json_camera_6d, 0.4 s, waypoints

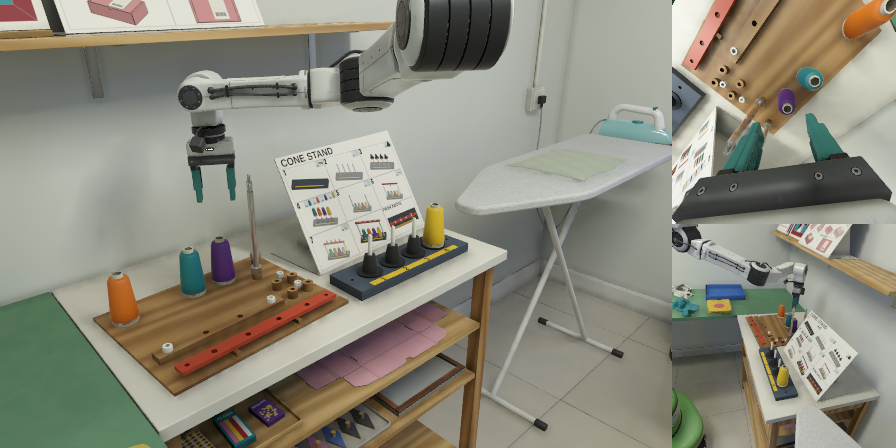R -263 -64 1163, 3 93 36, -99 7 -12, 60. Base. Camera 1396, -2 -93 -38
{"arm": {"position": [-0.263, -0.064, 1.163], "rotation": [0.139, 0.358, -0.923, -0.990, 0.074, -0.120], "gripper": 0.060}, "base": [0.000, 0.000, 0.000]}

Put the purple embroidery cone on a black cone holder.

{"arm": {"position": [-0.267, 0.022, 1.209], "rotation": [0.140, 0.367, -0.920, -0.990, 0.072, -0.122], "gripper": 0.060}, "base": [0.000, 0.000, 0.000]}
